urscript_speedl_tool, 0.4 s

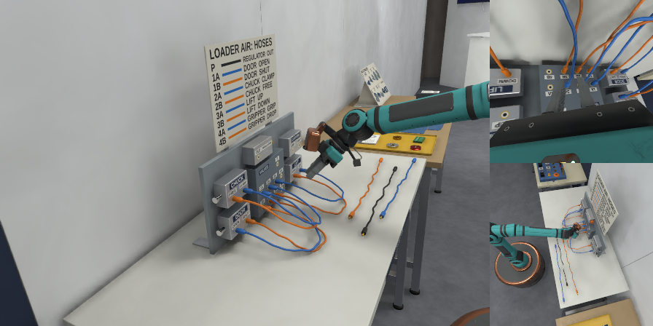R 179 509 1170, -70 71 3, -5 0 -100, 24. Camera 650, -3 36 93, 100 8 0

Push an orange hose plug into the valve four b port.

speedl(in_tool([0.116, 0.022, -0.072, -0.50, -0.01, -0.50]), a=5)
rq_move(198)
